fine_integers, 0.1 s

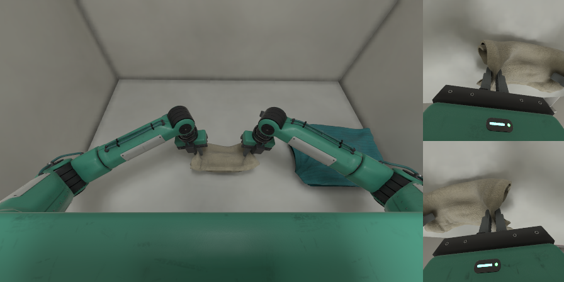R 480 -147 919, 0 20 -98, -1 -98 -20, 10. L 484 52 920, 0 -20 -98, -1 -98 20, 11. Base. Head 0 57. Camera 125 -1 1567, 54 0 -84, 0 -100 0
48018,-14742,91890,-29365,117,25,1041,48373,5243,91995,29400,-120,-42,1080,0,0,0,-9,9982

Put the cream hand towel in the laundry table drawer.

47822,-14574,93601,-29376,136,53,507,48076,5011,93713,29392,-103,-66,617,-20,1,-1,-9,9955
